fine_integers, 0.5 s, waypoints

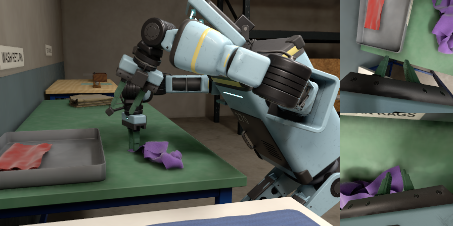R 543 -36 17, 0 1 -100, 30 -96 -1, 27. L 604 260 211, 41 -27 -87, -90 0 -43, 41. Base. Camera 682 1133 339, -22 -96 -17, -97 23 1
54252,-3638,1667,-30997,-4690,27,2750,60367,26002,21149,-20049,21331,-7427,4075,0,0,0

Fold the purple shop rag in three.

54239,-3625,1313,-31003,-4695,16,2954,60383,26005,21108,-19987,21383,-7378,4075,-33,15,-1
